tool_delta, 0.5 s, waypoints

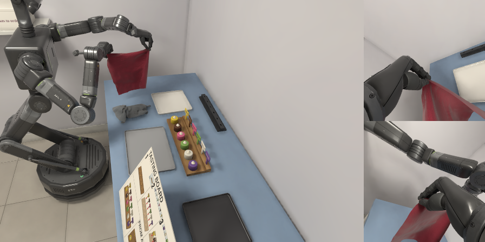R -393 634 1270, 9 82 56, 0 -57 82, 0, tips 17 43 124, 24 49 125, 6 47 125, -10 43 56, -22 42 51. L -157 611 1360, 23 96 15, -80 27 -54, 0, tips 14 -41 125, 24 -47 125, 6 -51 126, -11 -43 56, -22 -42 51. Base. Camera 1770, 5 66 75, 100 -7 0

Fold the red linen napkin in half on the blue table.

R501496478495509502501t503534481i493482491m498485490r500500500l501500500 L507502504497500499500t506463480i494514493m498519489r500500500l501501501 B500500500
